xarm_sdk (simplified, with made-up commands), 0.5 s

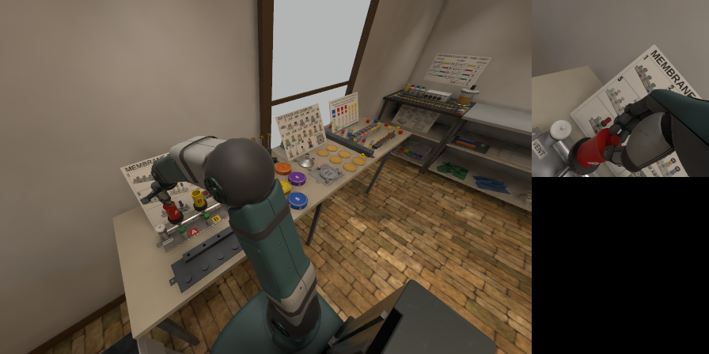R 603 138 184, 0 0 -100, 97 22 0, 14, tips 16 32 124, 24 61 125, 7 60 125. Base. Head -38 41. Camera 7 121 709, 60 -47 -65, -62 -79 0
arm.set_servo_cartesian([603.0, 138.2, 183.7, -179.8, 0.1, 102.9])
arm.set_gripper_position(128)
arm.move_thumb(15.9, 31.6, 124.2)
arm.move_index(24.2, 61.5, 124.7)
arm.move_middle(7.1, 60.4, 124.8)
base.move(0.0, 0.0, 0.0)
head.move(-38.1, 40.8)

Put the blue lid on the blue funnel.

arm.set_servo_cartesian([603.0, 138.4, 196.5, -179.8, 0.1, 103.0])
arm.set_gripper_position(201)
arm.move_thumb(14.9, 28.6, 124.2)
arm.move_index(24.3, 66.2, 124.8)
arm.move_middle(6.1, 66.4, 124.8)
